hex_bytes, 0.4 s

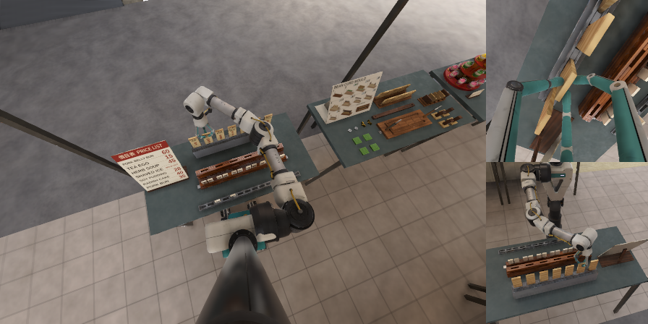R -240 924 544, 0 100 0, 33 0 -94, 16, tips 0 -12 200, 14 8 200, -14 7 200. Base. Camera 1159, 0 93 36, 100 0 0

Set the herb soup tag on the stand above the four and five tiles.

81489B532800800800EDB800800800800800800800800800800800800
